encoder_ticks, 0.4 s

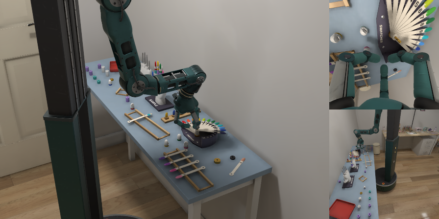R joints -34 4 87 12 -113 31, 342 180 864, 27 3 -96, 96 9 27, 20, tips 0 -18 137, 16 9 136, -16 9 137. Torso joints 837. Base. Camera 444 -1397 1870, -12 85 -50, 99 13 -1
1664,2096,3040,2190,768,2397,20,0,-18,137,16,9,136,-16,9,137,837,0,0,2048

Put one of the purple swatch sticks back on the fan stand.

1789,2083,3044,2413,860,2828,20,0,-18,137,15,9,136,-15,9,137,837,0,0,2048
